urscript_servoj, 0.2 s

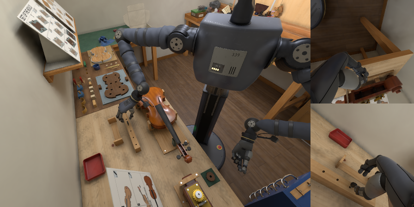R joints -2 88 -49 130 0 -69 118, 357 -435 920, 13 -10 -99, 77 -62 16, 33, tips 15 23 125, 24 71 125, 6 71 125, -10 40 66, -21 39 59. L joints 39 53 -116 123 -36 -78 -65, 360 219 877, 100 -4 0, 0 0 100, 0, tips 15 -42 124, 23 -50 126, 6 -50 125, -10 -42 60, -22 -40 55. Torso joints 808. Base. Camera 735 -12 1610, -59 -34 -73, -44 90 -6
servoj([-0.0262, 1.5288, -0.8478, 2.2718, -0.0007, -1.2061, 2.0508]) # right
rq_move(166) # right
set_thumb([0.015, 0.023, 0.125]) # right
set_index([0.024, 0.071, 0.125]) # right
set_middle([0.006, 0.071, 0.125]) # right
set_ring([-0.010, 0.040, 0.066]) # right
set_little([-0.021, 0.039, 0.059]) # right
servoj([0.6722, 0.9323, -2.0297, 2.1519, -0.6273, -1.3674, -1.1417]) # left
rq_move(255) # left
set_thumb([0.015, -0.042, 0.124]) # left
set_index([0.023, -0.050, 0.126]) # left
set_middle([0.006, -0.050, 0.125]) # left
set_ring([-0.010, -0.042, 0.060]) # left
set_little([-0.022, -0.040, 0.055]) # left
set_torso([0.808])
set_base([0.000, 0.000, 0.0000])

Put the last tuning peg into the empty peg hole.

servoj([-0.0309, 1.5283, -0.8522, 2.2696, -0.0202, -1.2131, 2.0608]) # right
set_index([0.024, 0.071, 0.126]) # right
set_ring([-0.010, 0.040, 0.065]) # right
set_thumb([0.016, -0.044, 0.123]) # left
set_index([0.024, -0.049, 0.125]) # left
set_middle([0.006, -0.049, 0.124]) # left
set_ring([-0.010, -0.042, 0.059]) # left
set_little([-0.021, -0.040, 0.054]) # left
set_base([0.000, 0.000, -0.0001])
